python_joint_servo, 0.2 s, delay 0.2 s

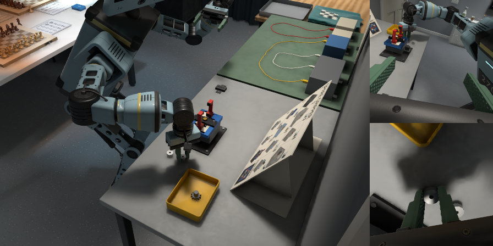R joints -18 102 48 97 -83 86 -109, 463 -520 23, 0 0 -100, -83 -56 0, 22. L joints 91 23 -20 102 -62 86 -30, 462 67 261, -27 -94 -21, -96 27 4, 110. Torso joints 324. Base. Camera 610 -1293 870, -13 74 -66, 98 18 0
right.servo_j([-0.308, 1.777, 0.834, 1.688, -1.444, 1.505, -1.898])
right.gripper.move(0.022)
left.servo_j([1.584, 0.403, -0.352, 1.774, -1.081, 1.493, -0.521])
left.gripper.move(0.110)
torso.move(0.324)
base.move(0.000, 0.000, 0.000)

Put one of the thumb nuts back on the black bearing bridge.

right.servo_j([-0.262, 1.804, 0.955, 1.674, -1.465, 1.602, -2.014])
right.gripper.move(0.014)
left.servo_j([1.581, 0.403, -0.352, 1.774, -1.081, 1.493, -0.524])
torso.move(0.325)
